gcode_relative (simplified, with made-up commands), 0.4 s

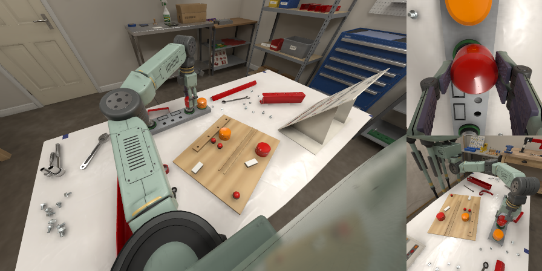R 800 -274 101, -2 0 -100, -100 -7 2, 55. Base. Head -29 48. Camera 225 -38 505, 59 -32 -74, -48 -88 0

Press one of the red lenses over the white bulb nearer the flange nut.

G91 G1 X6.5 Y4.3 Z-19.6 A-0.2 B-0.2 C-0.9 S45.8
